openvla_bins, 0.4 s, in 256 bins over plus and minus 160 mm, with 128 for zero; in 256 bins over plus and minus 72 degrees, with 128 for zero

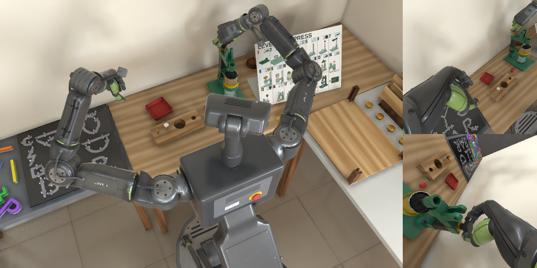R 96 -391 1496, -14 8 99, -93 33 -16, 26, tips 14 24 124, 24 64 125, 6 65 125, -10 43 56, -22 42 51. L -271 -139 1183, 28 50 82, 15 82 -55, 35, tips 16 -21 125, 21 -72 125, 5 -72 125, -13 -72 122, -27 -75 109. Base. Camera 1309, -3 -56 -83

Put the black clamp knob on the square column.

127 127 129 129 167 187 30 128 128 128 128 128 128 128 128 128 128 128 128 128 128 128 128 128 128 128 128 128 95 128 128 128 128 128 128 128 128 128 128 128 128 128 128 128 128 128 128
